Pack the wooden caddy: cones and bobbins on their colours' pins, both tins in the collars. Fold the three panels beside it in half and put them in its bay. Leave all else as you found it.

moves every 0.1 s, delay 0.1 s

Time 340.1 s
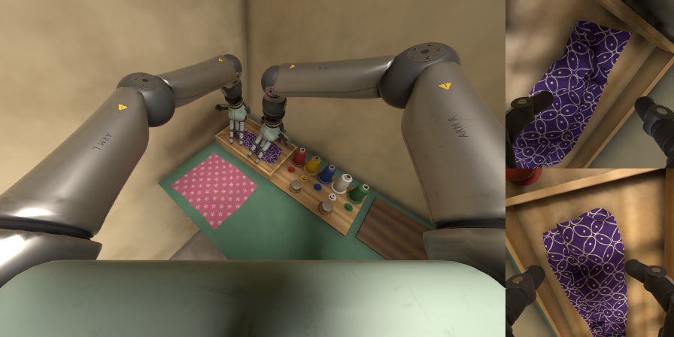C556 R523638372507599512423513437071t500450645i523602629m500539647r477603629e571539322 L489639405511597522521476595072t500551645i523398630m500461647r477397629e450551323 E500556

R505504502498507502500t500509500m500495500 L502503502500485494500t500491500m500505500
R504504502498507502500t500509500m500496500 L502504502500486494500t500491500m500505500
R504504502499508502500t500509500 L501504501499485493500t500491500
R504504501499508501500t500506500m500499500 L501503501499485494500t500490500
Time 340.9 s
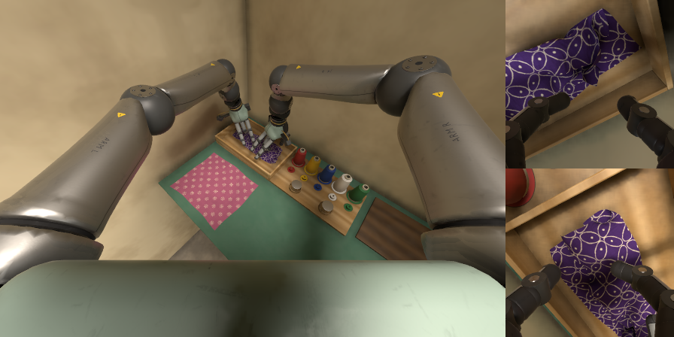C556 R527642375503600506410505456046t500464645i523603629m500528646r477601630e573543322 L490642408519595526473480594039t500534645i523398630m500477645r477398630e447557323 E500556

R505507502499506501500 L500506501497485493500t500498500m500493501r500498498
R505506502499506501500t500502500 L501506500498486494500r500498498
R504506502499505501500 L500506499498486494500
R503505501499504501500 L500506499498486494500m500499500r500496496
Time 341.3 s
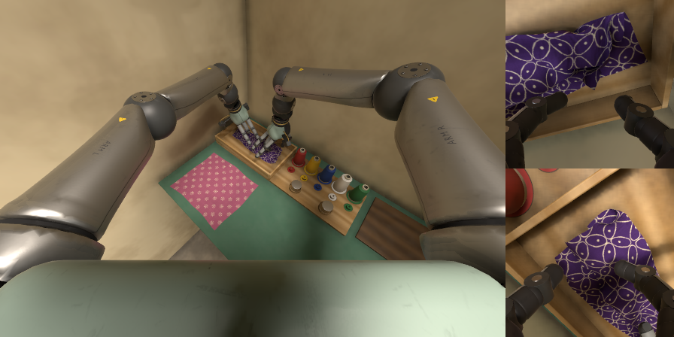C556 R529645376502600503407502465046t500466645i523602629m500530647r477603629e573546322 L491644408523594526451488586043t500532645i523399630m500471647r477401632e447560322 E500556

R503505500499504501500 L499506500498487494500t500499500r500496496
R502504500499504501500 L500505500499490495500
R502504500499503500500 L501504499499491496500
R501503500499502500500 L500504498499493497500
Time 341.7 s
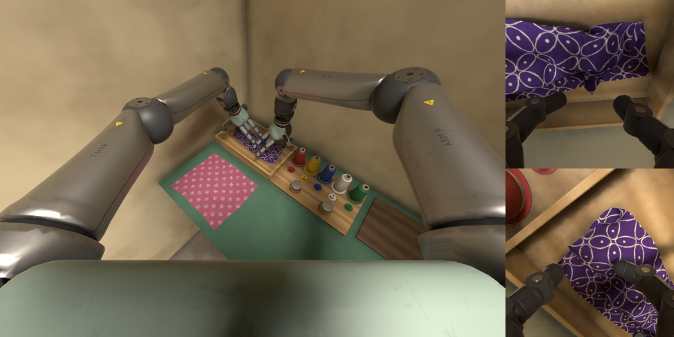C556 R530647376500600501405501470046t500467645i523602629m500530647r477603629e573548322 L491646409525592528436494576042t500531645i523399630m500471647r477401633e444563322 E500556

R501502499 L500503498499496498500
R501501499500501500500 L499501499500498499500
R500501499
hold
